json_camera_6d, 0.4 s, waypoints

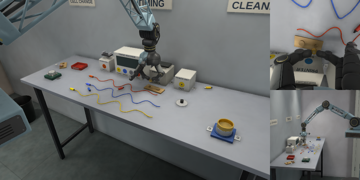R 87 -59 1098, 5 85 53, -89 -20 42, 12, tips 0 -22 158, 30 109 170, 0 14 160, -30 105 171. Camera 578, -5 -85 -52
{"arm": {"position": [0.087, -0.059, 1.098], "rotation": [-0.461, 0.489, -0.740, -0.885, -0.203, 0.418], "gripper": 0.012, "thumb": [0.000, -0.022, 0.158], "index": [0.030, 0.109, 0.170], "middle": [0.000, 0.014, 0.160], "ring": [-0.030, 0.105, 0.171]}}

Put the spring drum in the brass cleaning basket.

{"arm": {"position": [0.128, -0.060, 1.025], "rotation": [-0.494, 0.479, -0.725, -0.867, -0.218, 0.447], "gripper": 0.000, "thumb": [0.000, -0.018, 0.156], "index": [0.030, 0.109, 0.169], "middle": [0.000, 0.008, 0.157], "ring": [-0.030, 0.100, 0.174]}}
